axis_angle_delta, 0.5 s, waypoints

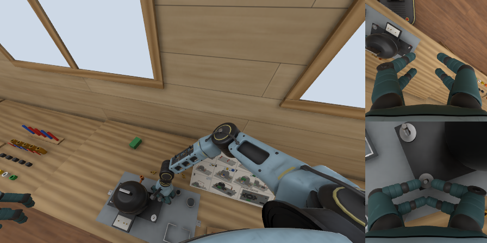R 320 35 20, -20 25 -95, 79 62 0, 15, tips 19 -15 109, 19 16 109, -19 6 108, -19 -7 108. L 308 414 352, -2 -2 -100, 0 100 -2, 40, tips 18 28 131, 19 -28 131, -19 -28 131, -19 28 131. Base. Camera 130 -20 773, 67 -20 -72, -28 -96 0

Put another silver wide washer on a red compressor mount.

right position: 0.0 -0.1 1.0; gripper: 3.1; thumb: 0.0 -1.1 0.1; index: 0.0 0.9 0.1; middle: 0.0 1.6 0.0; ring: 0.0 -1.6 0.0
left position: 0.0 0.0 0.0; gripper: 4.0; thumb: 0.0 0.0 0.0; index: 0.0 0.0 0.0; middle: 0.0 0.0 0.0; ring: 0.0 0.0 0.0
base: 0.0 0.0 0.0
